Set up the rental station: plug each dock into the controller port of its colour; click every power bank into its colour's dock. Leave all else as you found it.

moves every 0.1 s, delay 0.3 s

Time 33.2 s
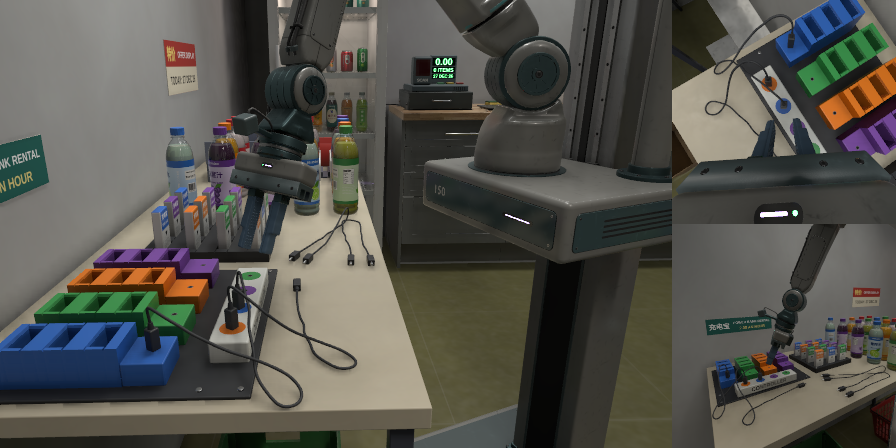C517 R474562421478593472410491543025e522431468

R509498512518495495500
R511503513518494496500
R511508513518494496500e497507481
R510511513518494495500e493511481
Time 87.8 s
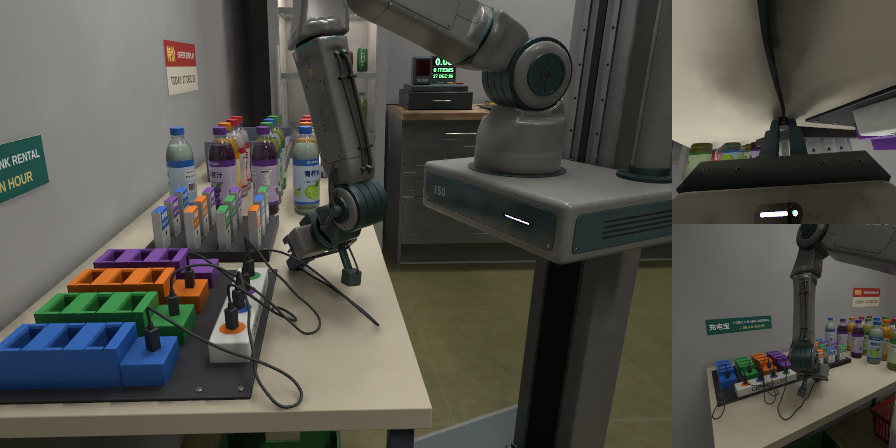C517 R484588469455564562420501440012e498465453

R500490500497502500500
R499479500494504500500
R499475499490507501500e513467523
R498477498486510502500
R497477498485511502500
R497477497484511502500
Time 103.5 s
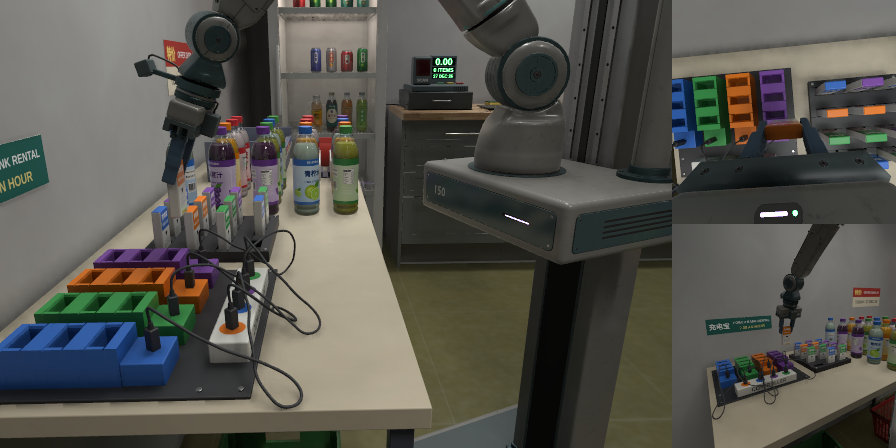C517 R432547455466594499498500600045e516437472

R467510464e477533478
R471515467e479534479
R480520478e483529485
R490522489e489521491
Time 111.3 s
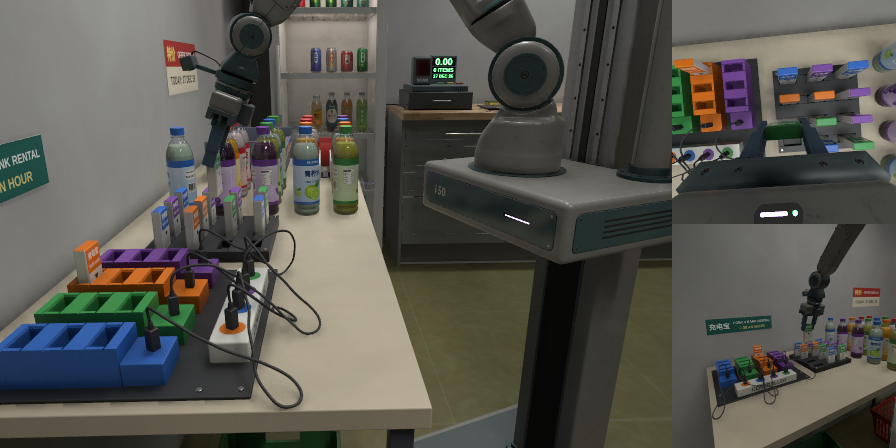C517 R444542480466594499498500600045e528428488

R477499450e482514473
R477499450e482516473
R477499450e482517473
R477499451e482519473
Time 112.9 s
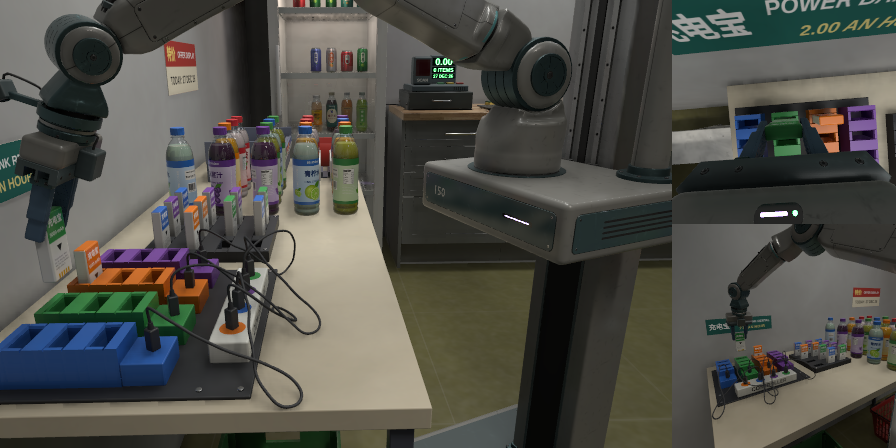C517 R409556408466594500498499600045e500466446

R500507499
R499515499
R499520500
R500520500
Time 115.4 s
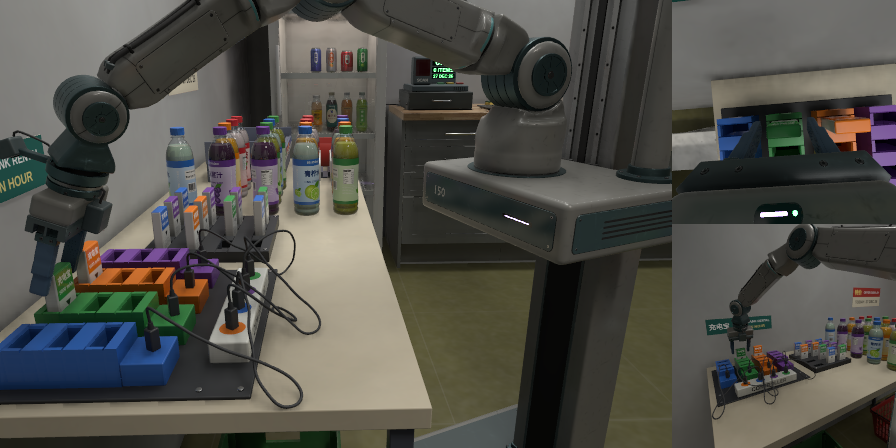C517 R409566409466594500498500600064e499469446

R514494549e508472530
R515498552e509475531
R515501553e508479531
R515502553e508482531
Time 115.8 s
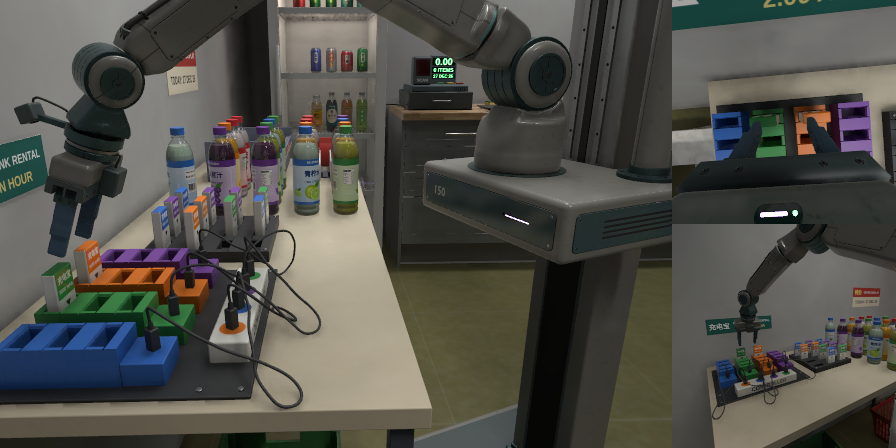C517 R413559422466594500498500600064e502457457

R515502553e509484531
R515501553e509486531
R515501553e509487532
R515502553e509490532
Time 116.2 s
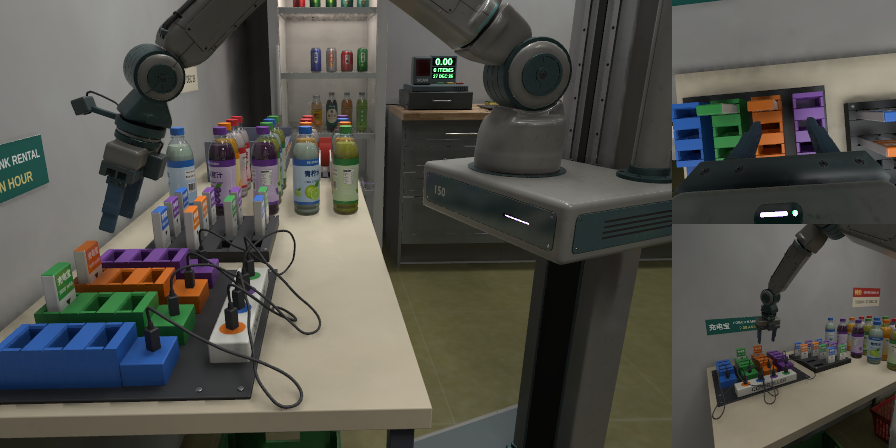C517 R420559445466594499498500600064e506448470

R515504553e509493533
R514506552e508496533
R513506546e507498530
R510507536e505500524
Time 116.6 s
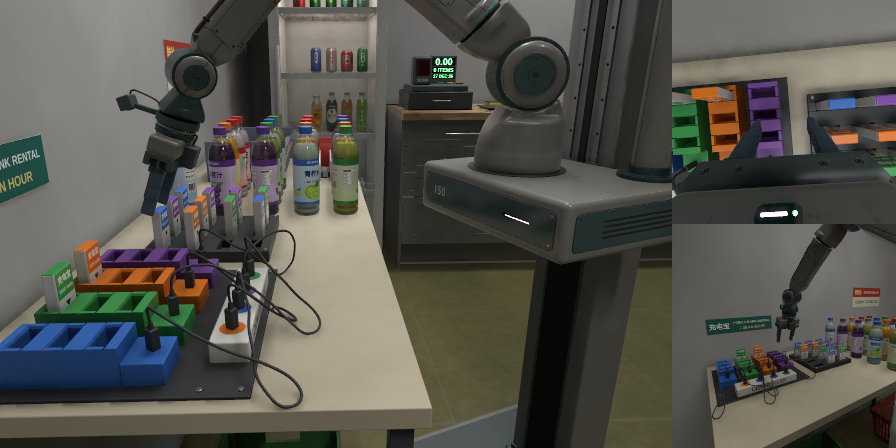C517 R427560468466594499498500600064e510444484

R506506522e503501515
R503503509e501501506
Re501500500
R500499500
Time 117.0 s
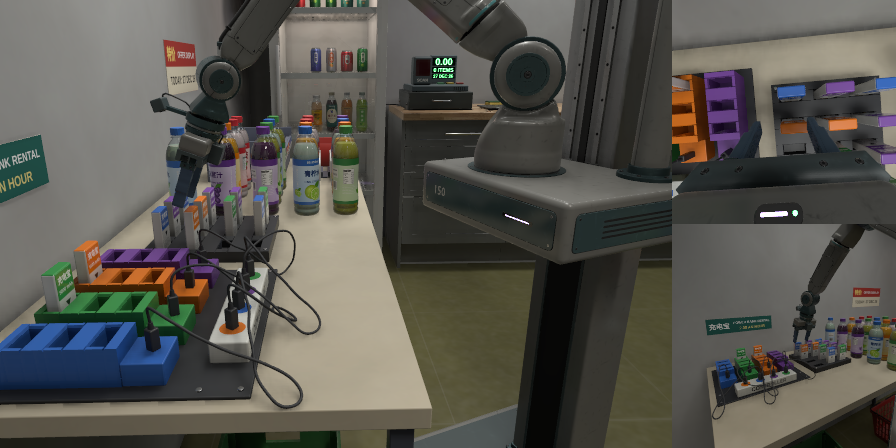C517 R432563486466594499498500600064e512444495

hold
hold
R500512500
R500523499
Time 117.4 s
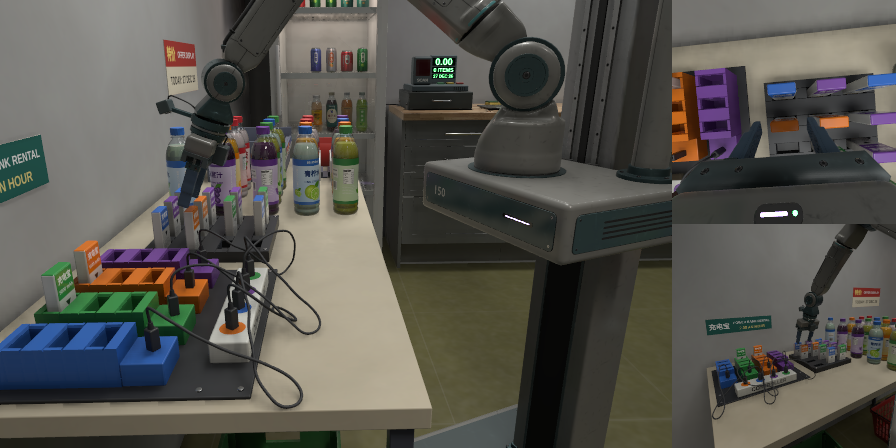C517 R433563488466594499498500600064e512444495

R499527499
R499523500
R500513500
hold
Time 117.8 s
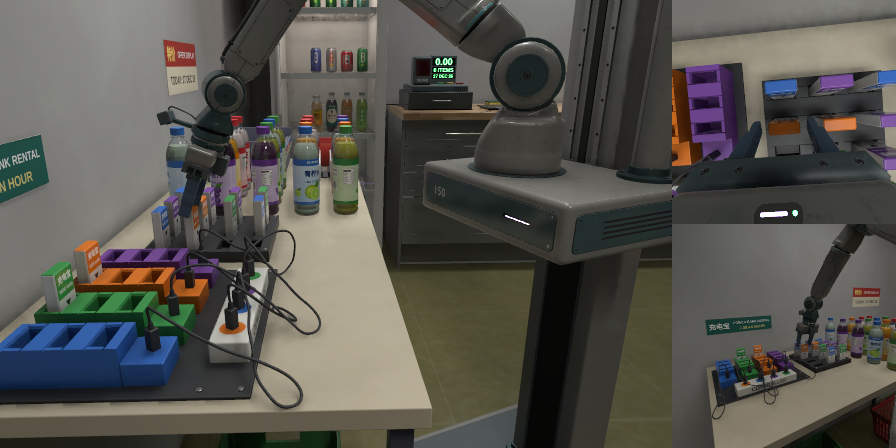C517 R432571487466594499498500600064e509448494

hold
R500500500500500500460
R500500500500500500460
R500500500500500500460
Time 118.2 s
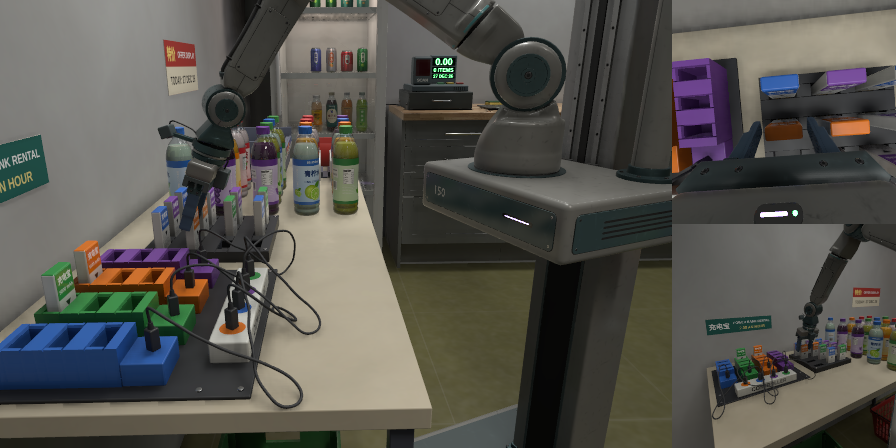C517 R432574487466594499498500600064e507450493

R500500500500500500490
R500500500500500500490
R500500500500500500490
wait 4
R500486500
R500471498
R498462490
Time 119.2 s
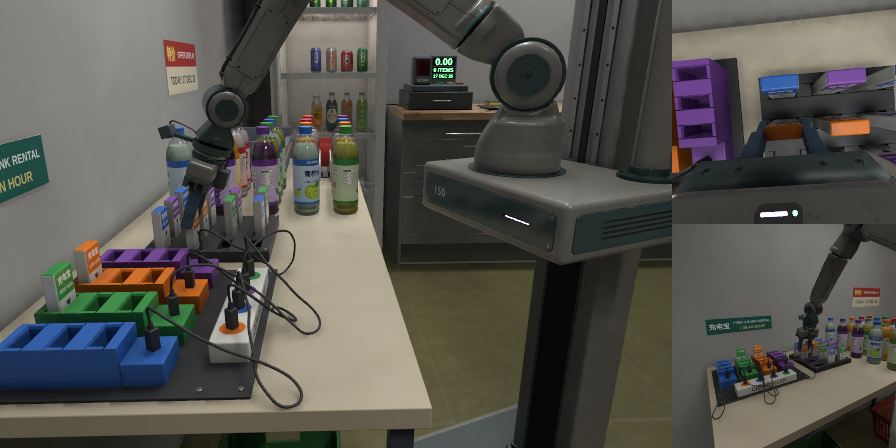C517 R432574487466594499498500600045e507450493

R496462478
R492473463
R491487451e497497472
R489495446e492503468
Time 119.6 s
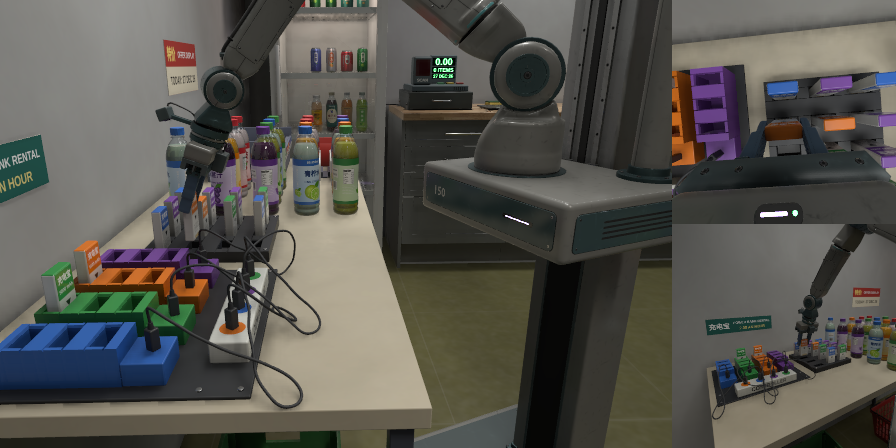C517 R432562485466594499498500600045e513442492

R489498446e492506467
R490498446e492507467
R490498447
R490498447
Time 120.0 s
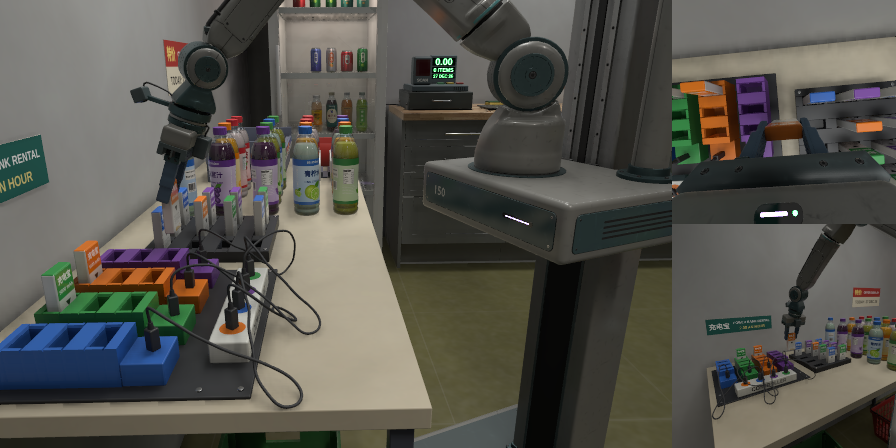C517 R427556464466594500498500600045e510443478

R490500449
R492505459
R495508472
R498506487
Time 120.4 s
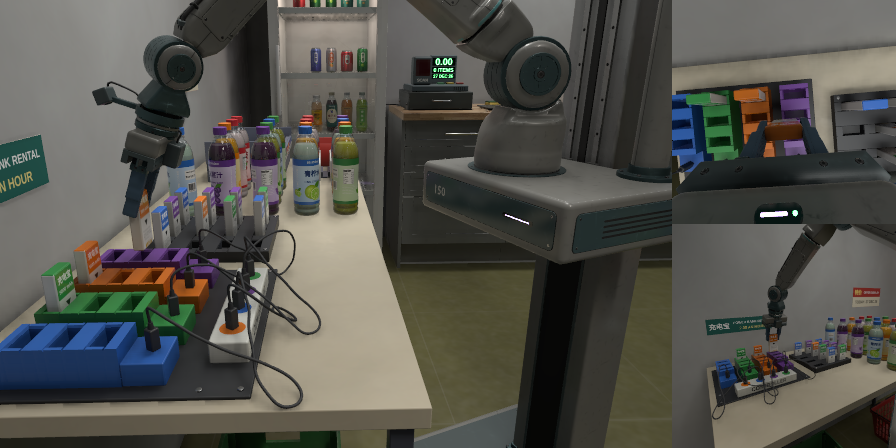C517 R423556441466594500498500600045e507447464

hold
R500500501
hold
R500501500
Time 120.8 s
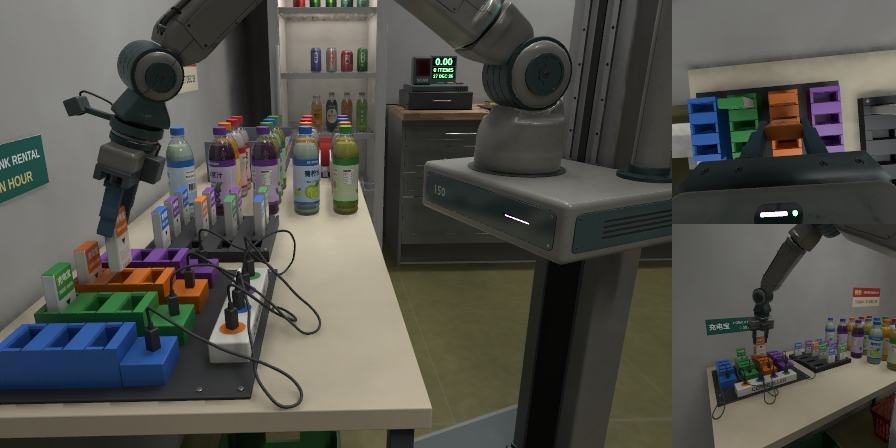C517 R421558430466594500498499600045e505451459

R499506500
R499514500
R499519500
R500521500
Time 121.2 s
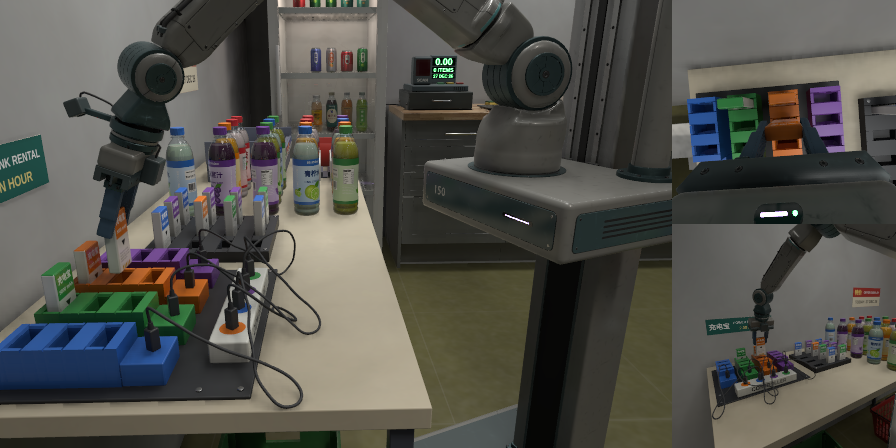C517 R421559430466594500498500600045e505452459

R501522500
R501522500
R500519500
R500515500
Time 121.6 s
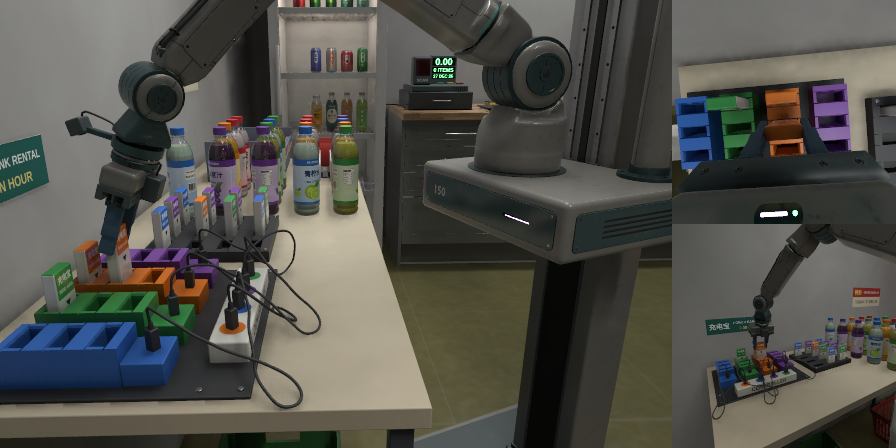C517 R420567431466594500498500600046e502456457

R500514500
R500513500
R500506500
R500500500
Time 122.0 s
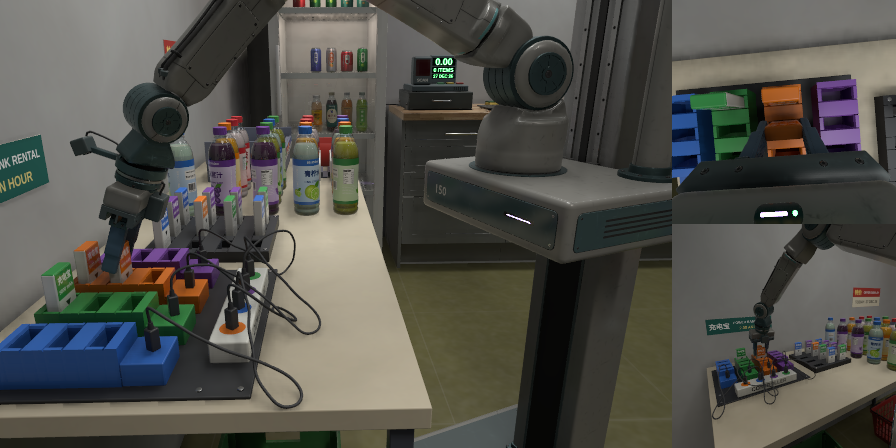C517 R420572430465594500498500600046e501459456

R500498500
hold
hold
R500498500500500499519
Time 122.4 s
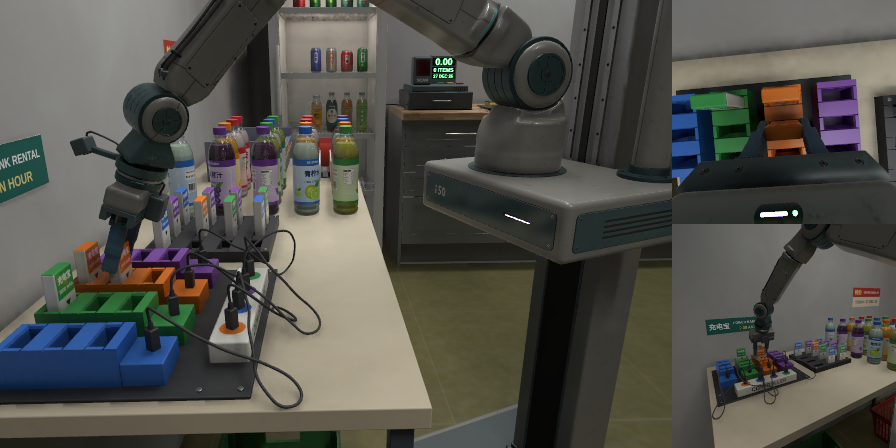C517 R420572430465594500498500600045e501458456

hold
hold
hold
R500494501
R500481501
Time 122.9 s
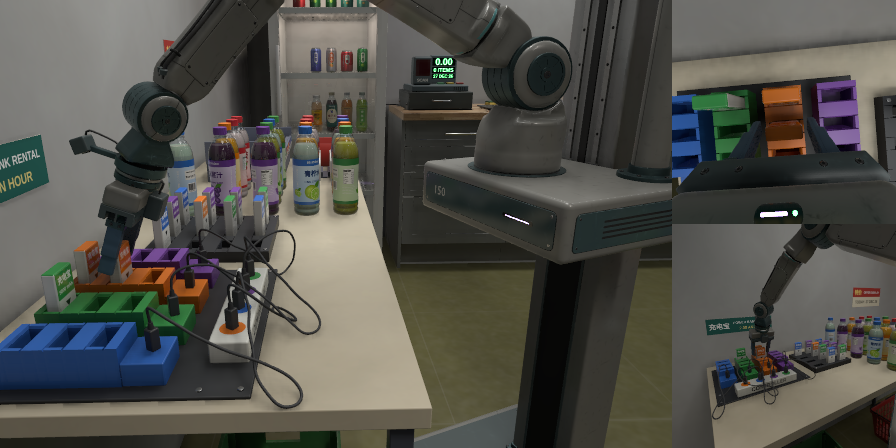C517 R420571430465594500498500600064e501458456

R500473505
R500473512e507485516
R499481525
R497489540
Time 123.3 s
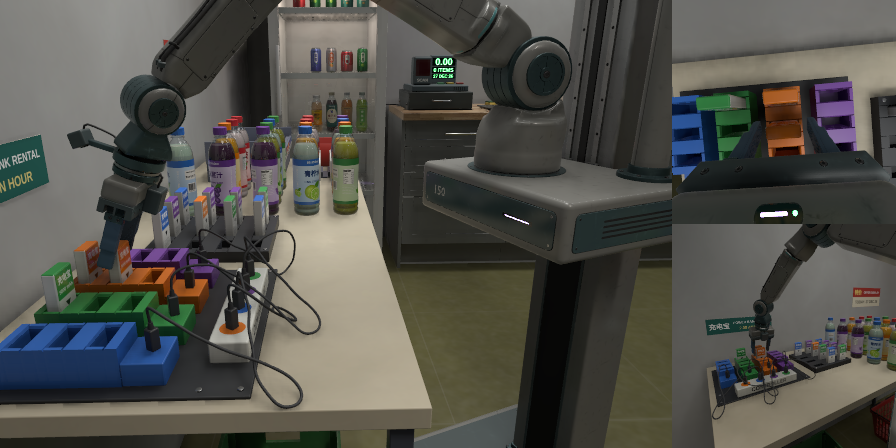C517 R420566431466594500498500600064e503454458

R497496550
R497500554
R497502555
R496502554
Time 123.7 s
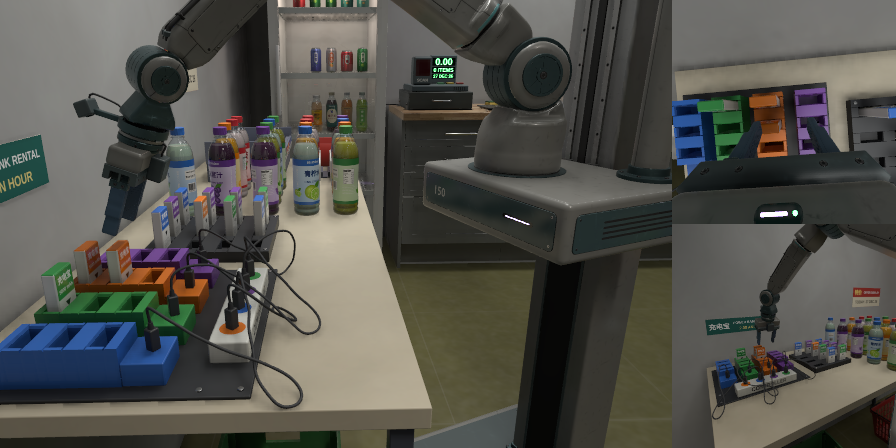C517 R420559444466594500498500600064e505449469

R497503554
R497505554
R497507547
R498508537
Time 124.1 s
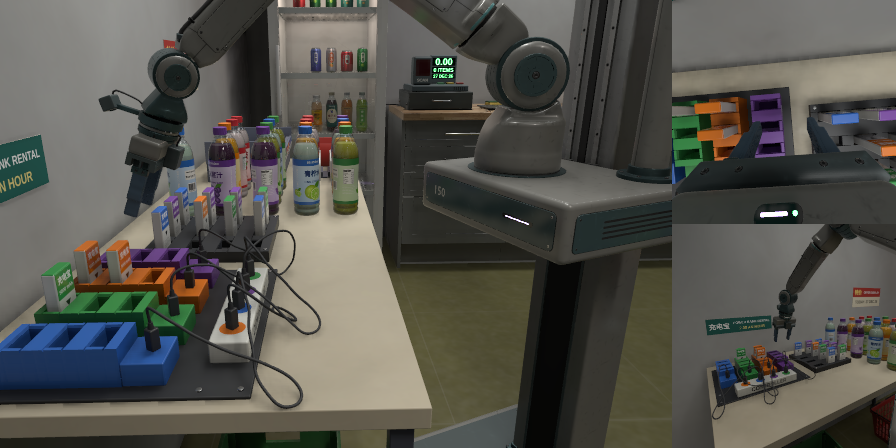C517 R418560467466594499498500600064e505450484

R499506523
R499502510
hold
hold
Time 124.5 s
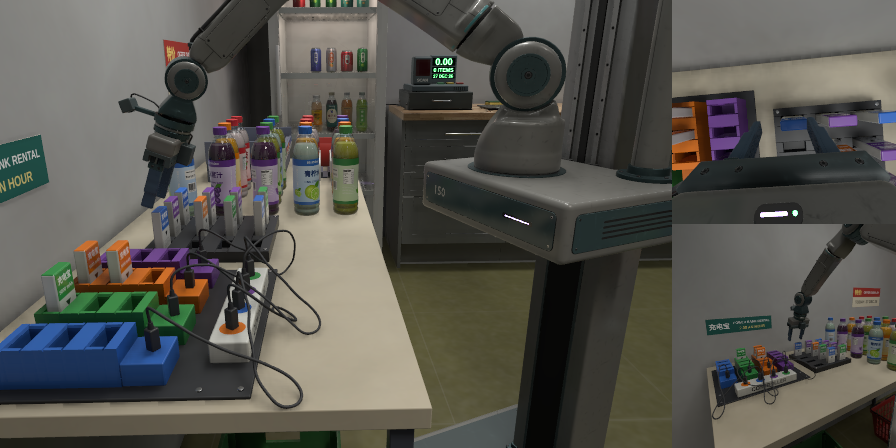C517 R418563486466594499498500600064e506452495

hold
R500512500e496507502
R500523500e492513501
R500527500e491514499
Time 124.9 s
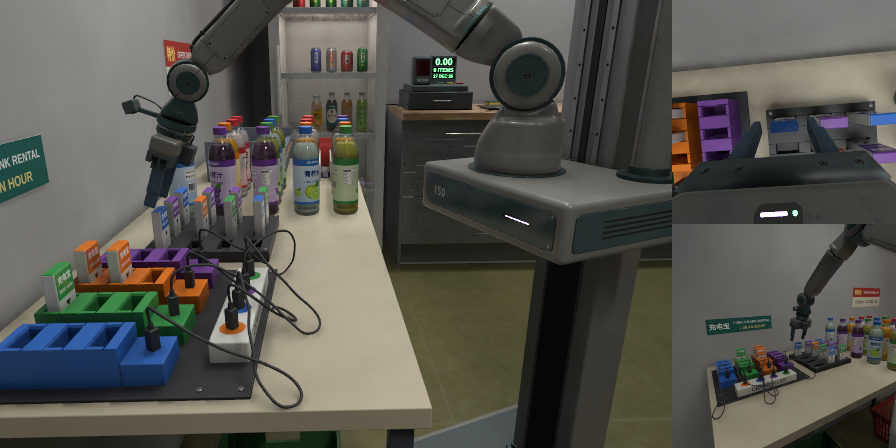C517 R417563487466594499498500600064e505453495

R500523499e492513498
R500513499
hold
hold
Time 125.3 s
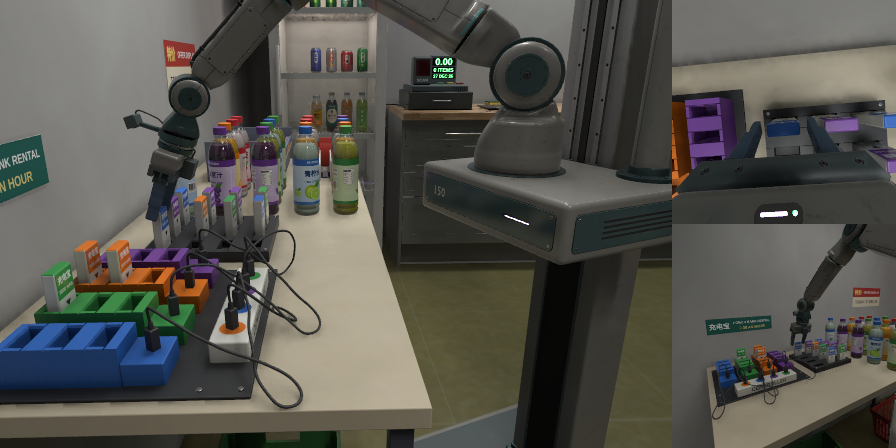C517 R417572487466594499498500600064e502458495

R500499500500500501460
R500500500500500500460
R500500500500500500460
R501500500500500500490
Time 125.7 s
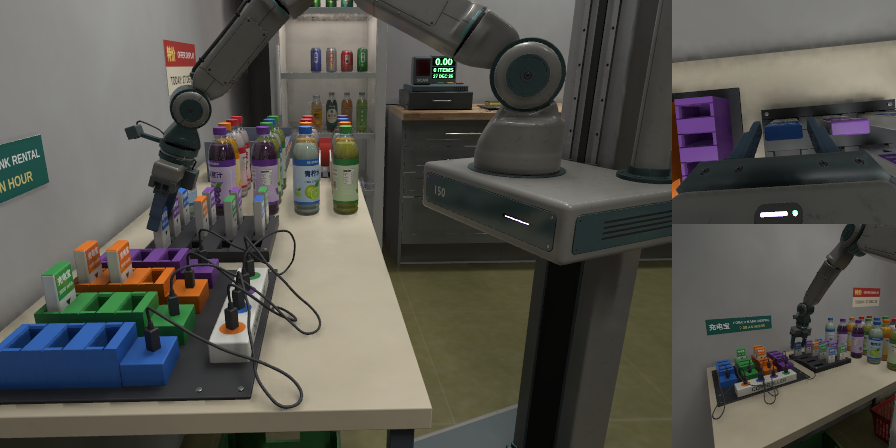C517 R417574487466594499498500600064e501459495

R500500500500500500490
R500500500500500500490
hold
hold
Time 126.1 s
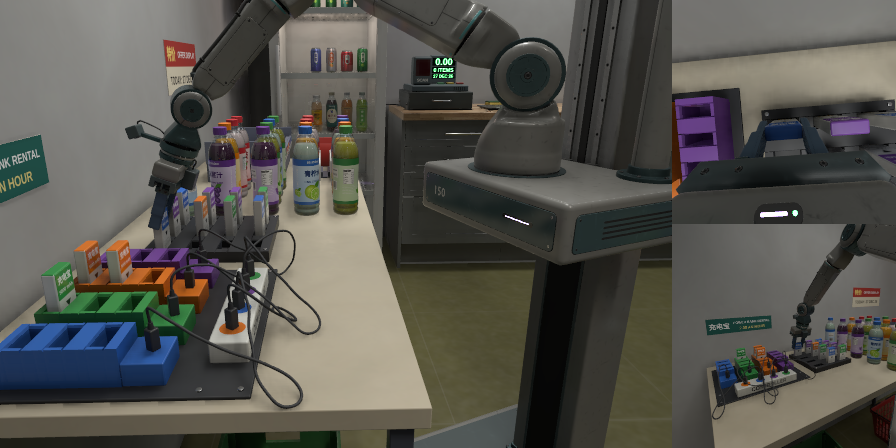C517 R417574487466594499498500600045e501459495

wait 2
R500487500
R499473498
R495462490
R490459480
R486461470
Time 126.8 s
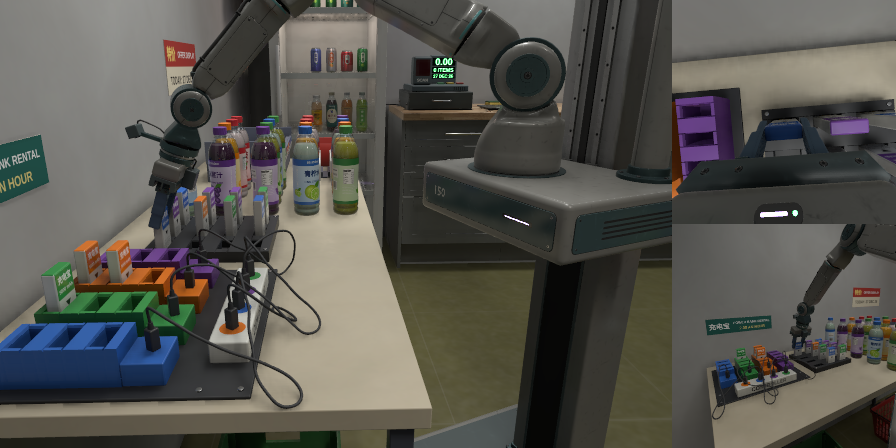C517 R417570487466594499498500600045e503456495

R486465463
R488471457
R490478453
R494486449
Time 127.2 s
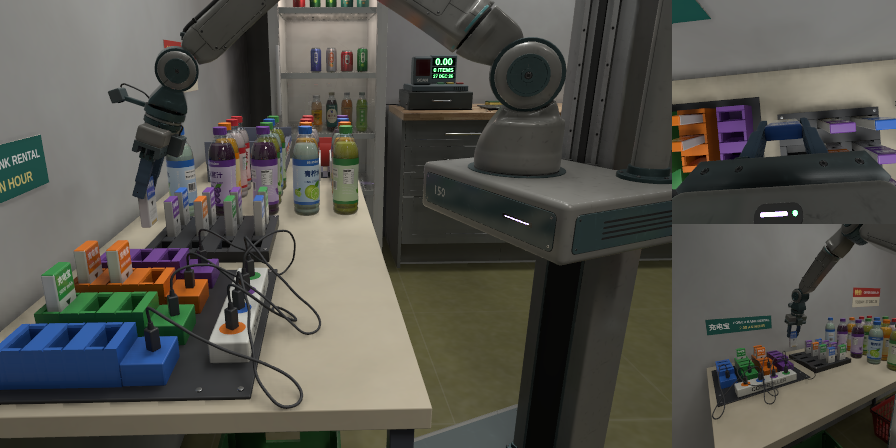C517 R413554477466594499498500600045e506450488

R498493448e496503472
R500497448e496505472
R501499447e496506470
R501499446e496508469
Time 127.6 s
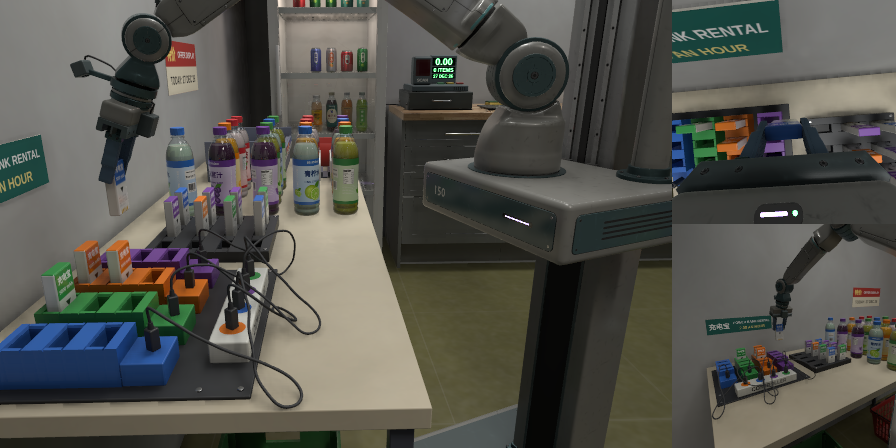C517 R409546456466594499498500600045e504450476

R501499447
R502500447
R502500447
R502500447
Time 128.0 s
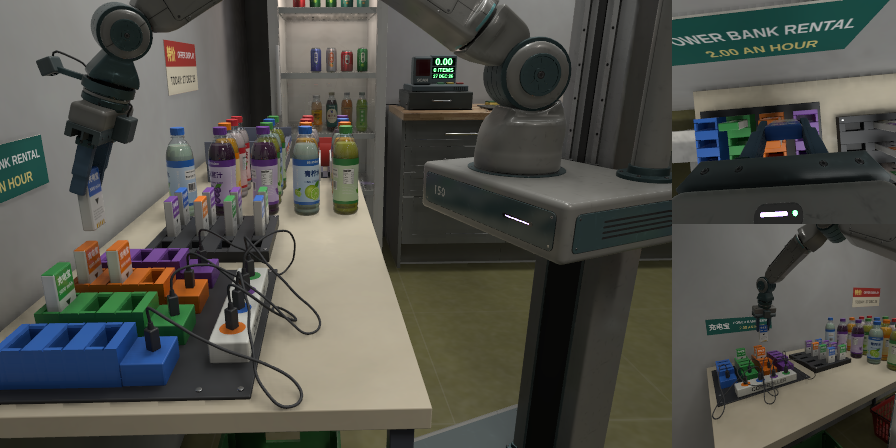C517 R409545433466594500498499600045e503454463

R501499447
R501500447
R501503448
R501514456
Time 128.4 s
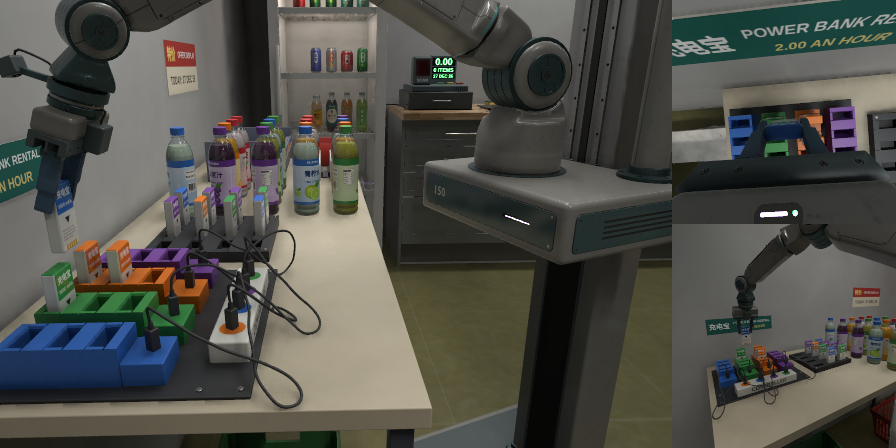C517 R409545410466594500498499600045e502461448

R501525467
R500529482
R500526493
R501515499
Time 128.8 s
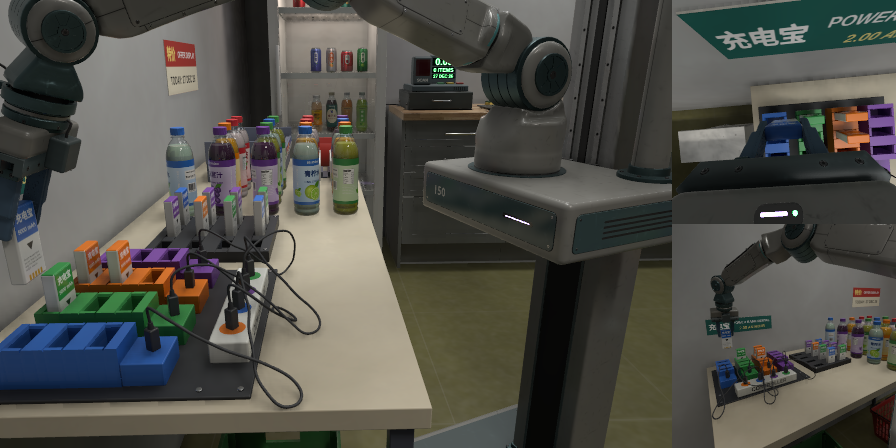C517 R410549390466594500498499600045e501474435

hold
hold
hold
R499507500
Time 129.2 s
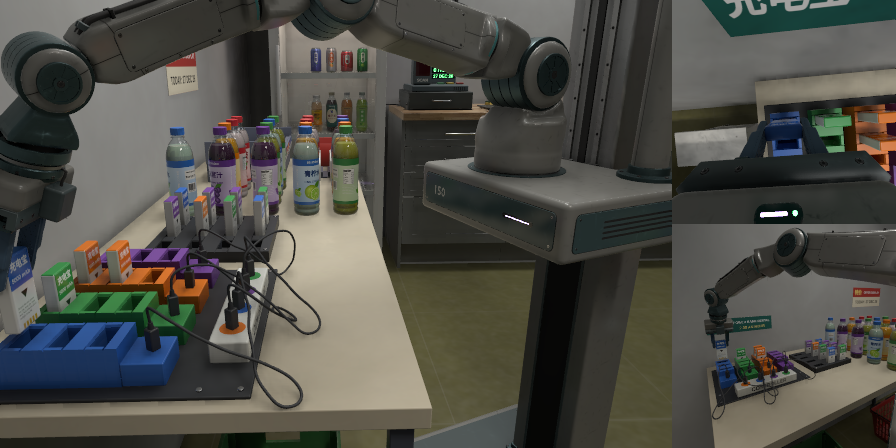C517 R410559386466594500498499600045e500479433

R499515500
R499520500
R500520500
R500521500
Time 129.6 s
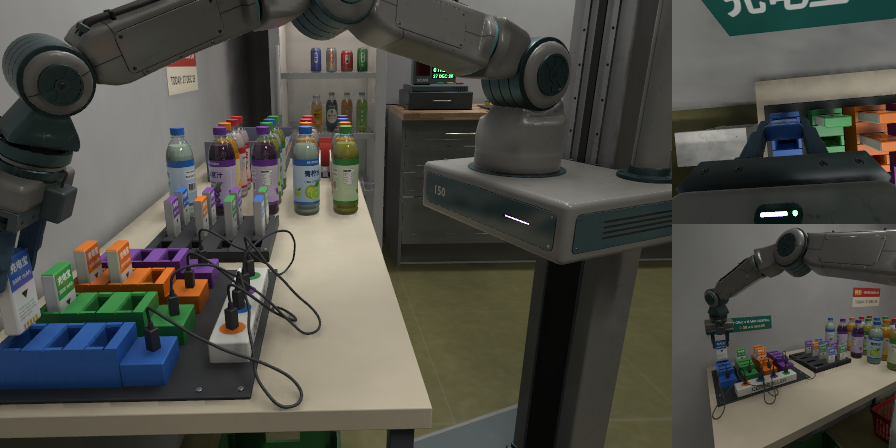C517 R410560386466594500498500600045e500481433

R501522500
R500520500
R500516501
R500514501
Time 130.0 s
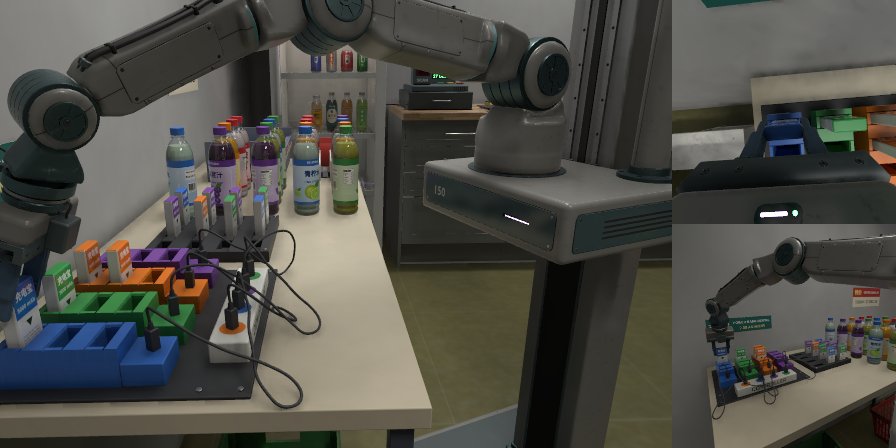C517 R409570386466594500498499600045e499486432

R500513500
R500506500
R500500500
R500498500
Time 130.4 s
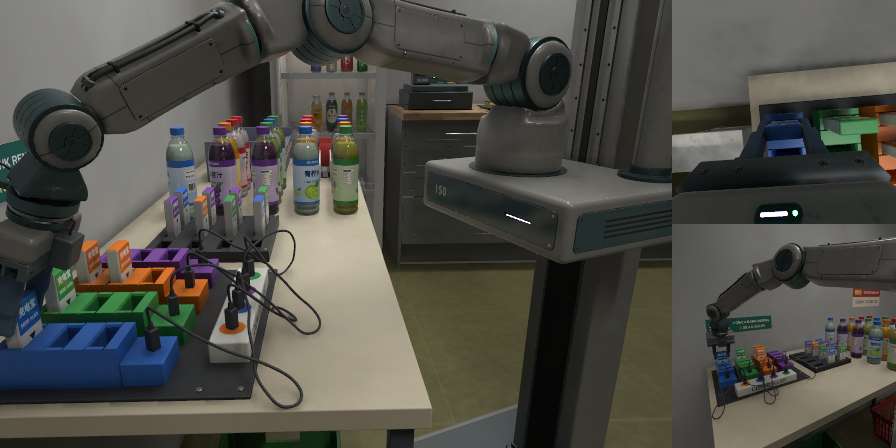C517 R409572386465594500498500600045e499488431

hold
hold
R500498501500500499519
hold
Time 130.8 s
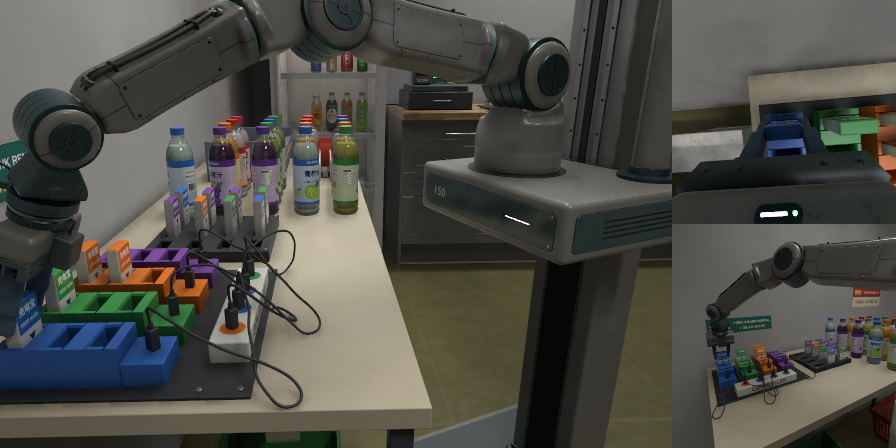C517 R409572386465594500498500600045e499486432

hold
R501501500
R501493500
R501480500e501488505
R503469508e502473511
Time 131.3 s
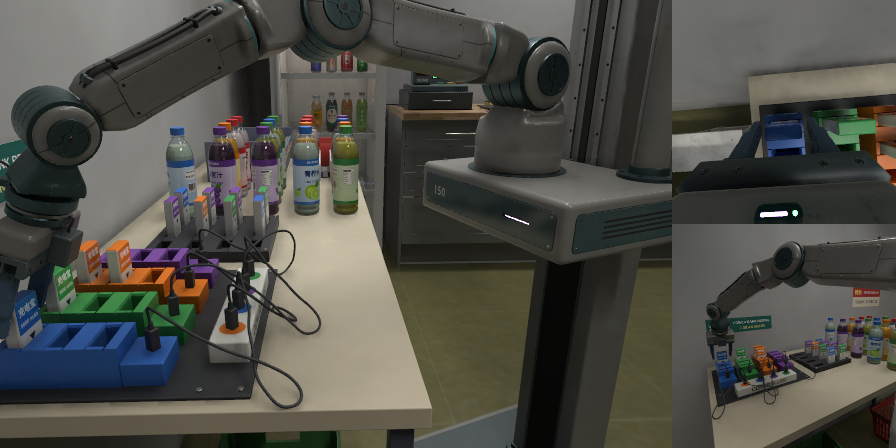C517 R409571386465594500498500600064e499487432

R508467520e505458518
R513470532e508449524
R518477542e510448529
R520486547e512453531
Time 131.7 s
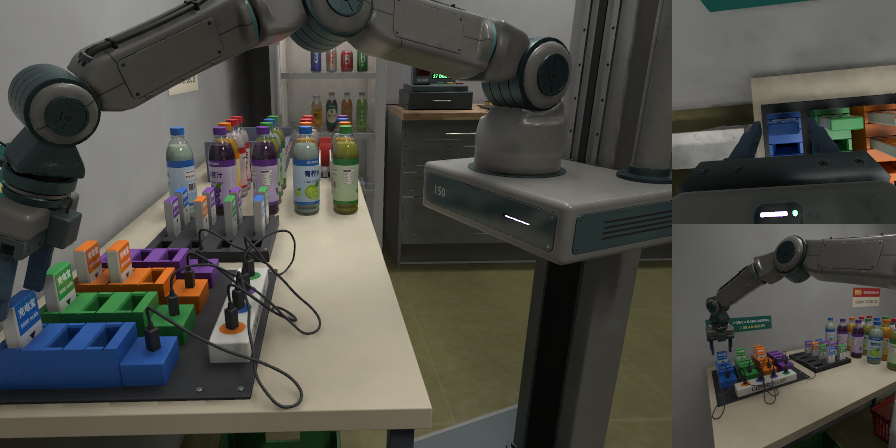C517 R410562389466594500498500600064e500475436

R521495550e512461531
R522500551e512467529
R522502551e512472528
R522502551e512476527
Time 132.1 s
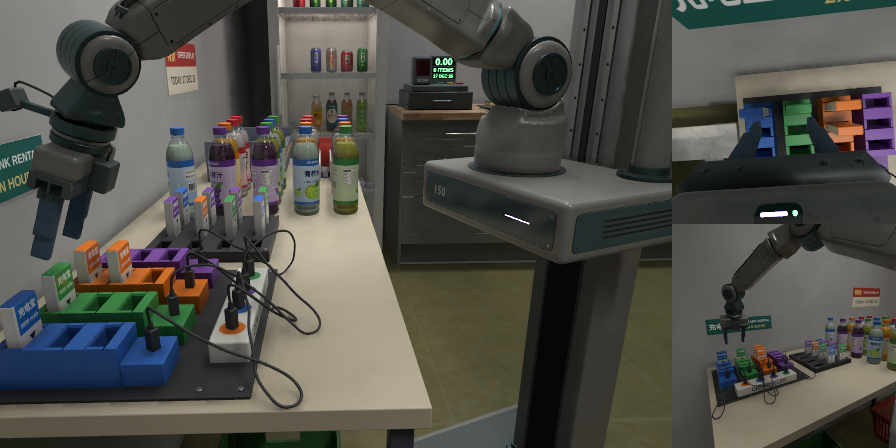C517 R418554407465594499498500600064e505455449

R521502551e512478527
R521502551e512480526
R521502551e512482526
R522502551e513484527
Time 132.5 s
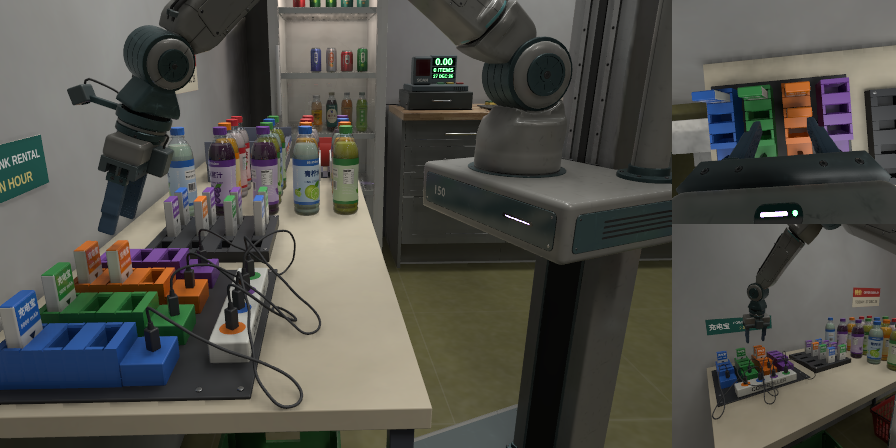C517 R428554429465594499498500600064e511443461

R522502550e513486527
R521502550e512488528
R521502551e512489529
R521502551e513491530
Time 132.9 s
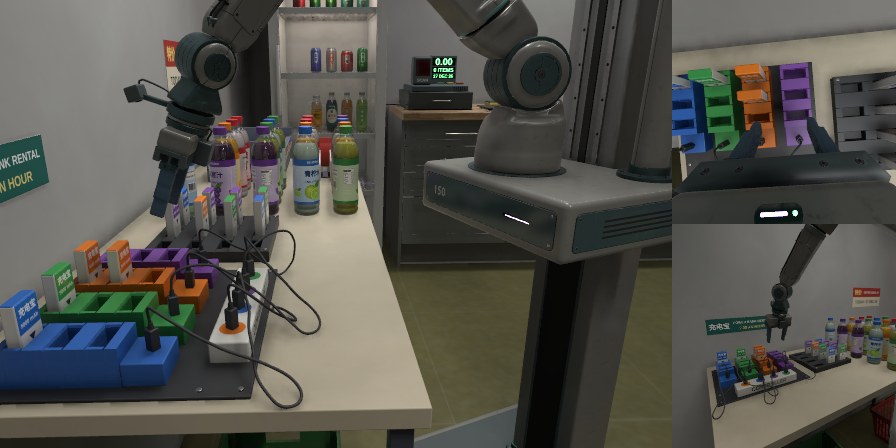C517 R438555451466594499498500600064e517436473

R522502551e513493531
R521503550e513494532
R521506550e512497533
R521509550
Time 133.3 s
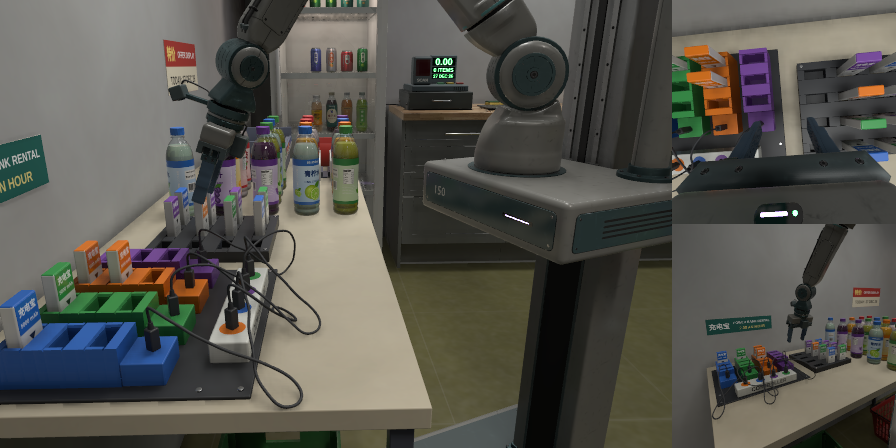C517 R447556473466594499498500600064e522432486

R520511549
R518512543
R514511534
R510508522
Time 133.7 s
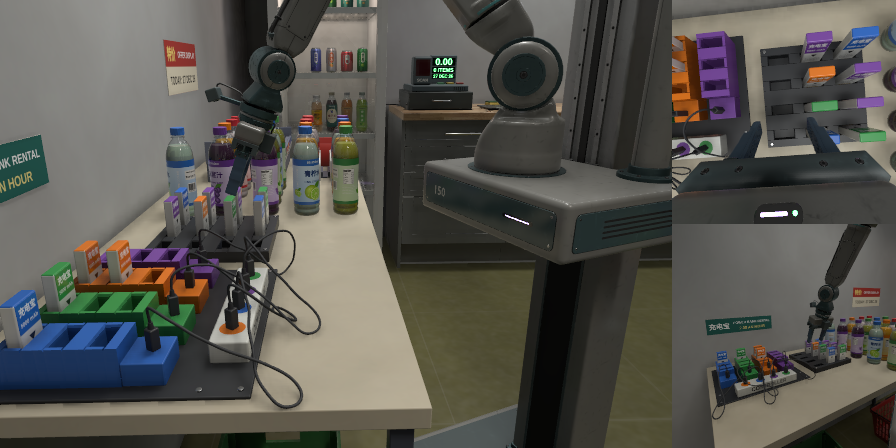C517 R457559495466594499498500600064e527432500

hold
hold
hold
hold
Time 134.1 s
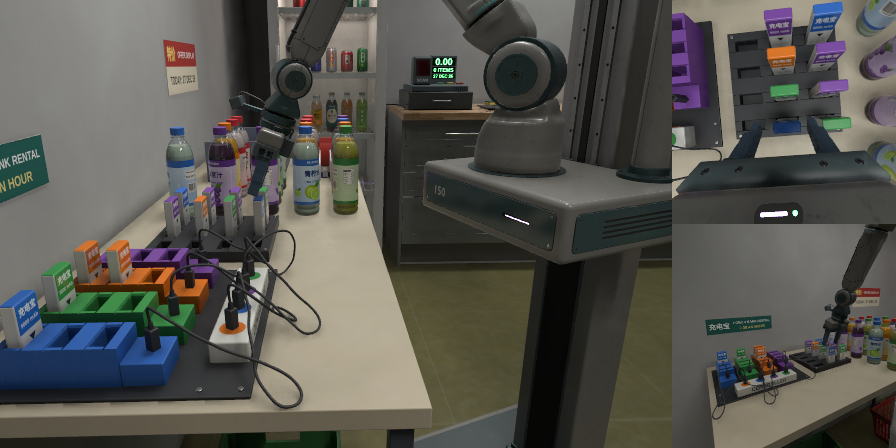C517 R462563507466594499498500600064e529433508

R500511501
R500522500
R499526499
R499523500
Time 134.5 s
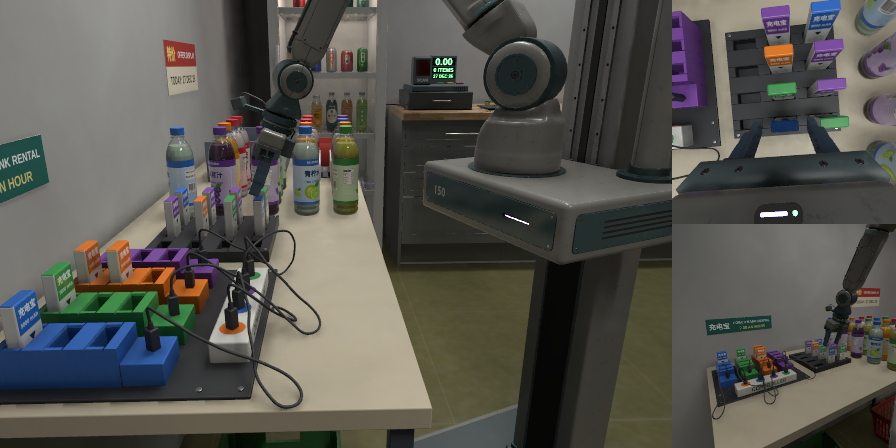C517 R462563507466594499498500600064e528434507

R501514500
hold
hold
R500499500500500500460
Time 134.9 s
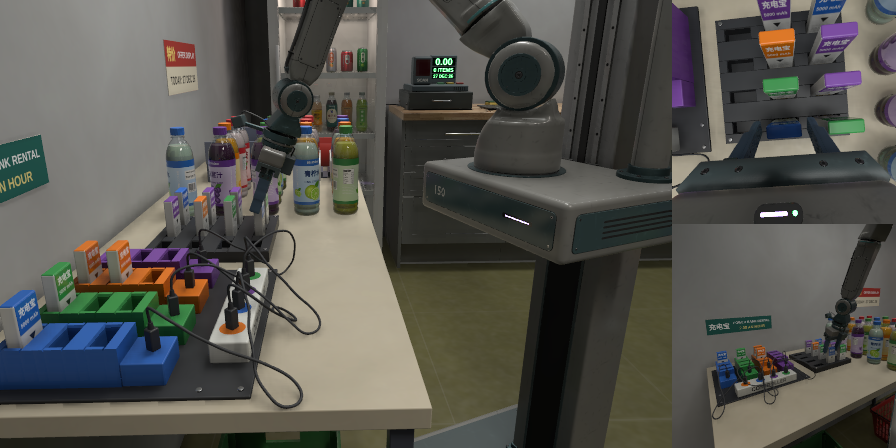C517 R462574507466594499498500600064e520439505

R500500500500500500460
R500500500500500500460
R500500500500500500490
R500500500500500500490
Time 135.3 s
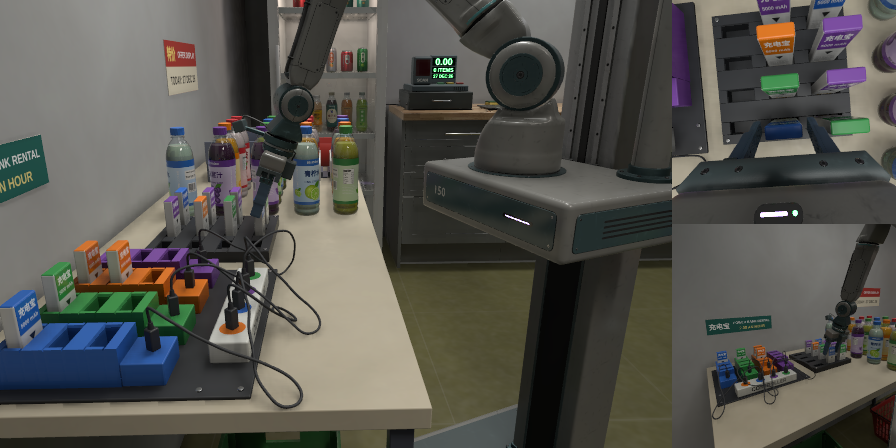C517 R462574507466594499498500600045e520439504

R500500500500500500490
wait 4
R500485500
R499470500
R498456498
R494450494
